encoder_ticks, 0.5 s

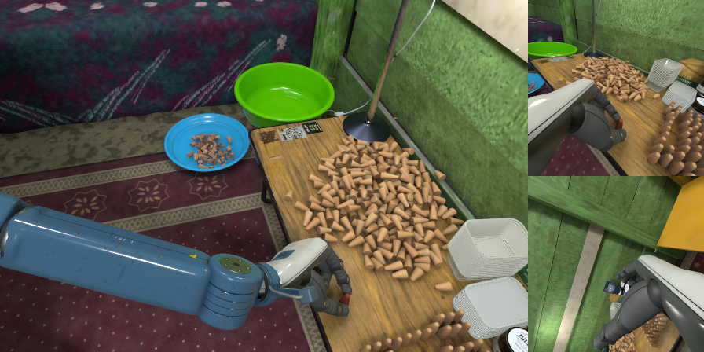R joints -3 20 -11 101 46 -12 85, 753 -189 637, 59 80 12, 78 -52 -36, 136, tips 21 -15 175, 30 148 177, 6 149 178, -18 150 173, -40 147 146. L joints 13 10 -30 69 -36 -41 126, 802 163 332, 57 -37 -73, -53 -85 1, 9, tips 21 -43 177, 23 -84 178, 9 -63 92, -14 -59 83, -31 -58 75. Torso joints 185. Camera 556 -61 985, 21 64 -74, 96 -27 4
2017,2277,1921,3194,2566,1915,3012,136,21,-15,175,30,148,177,6,149,178,-18,150,173,-40,147,146,2193,2159,1710,2831,1643,1578,3483,9,21,-43,177,23,-84,178,9,-63,92,-14,-59,83,-31,-58,75,185

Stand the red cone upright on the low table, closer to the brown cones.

2017,2277,1921,3194,2566,1915,3012,136,21,-15,175,30,148,177,6,149,178,-18,150,173,-40,147,146,2143,2199,1720,2943,1684,1540,3440,38,21,-24,176,22,-107,178,9,-62,104,-14,-58,91,-30,-57,81,185
